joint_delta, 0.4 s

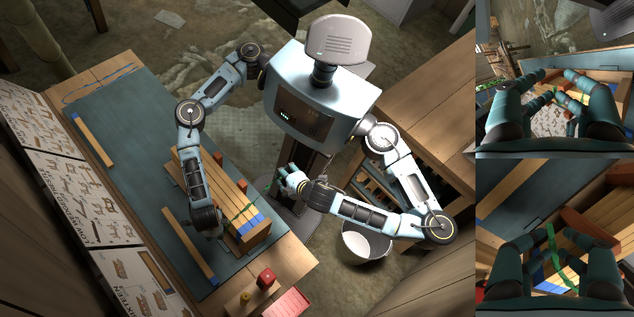R joints 84 9 -101 63 101 -89 -168, 477 -39 161, -28 -7 -96, -72 -65 26, 23, tips 18 -20 131, 19 20 131, -19 12 130, -19 -12 129. L joints 70 67 -76 141 -65 60 126, 256 55 297, -29 -65 -70, 36 61 -71, 26, tips 19 21 131, 19 -21 131, -19 -8 128, -19 9 128. Torso joints 830. Base. Camera 829 253 1414, -42 -27 -87, -62 78 5

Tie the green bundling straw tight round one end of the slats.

R509502505503504490501500t500501500i500499500m500484491r500516491 L500495497497495502501499t500500500i500500500m500513493r500487493
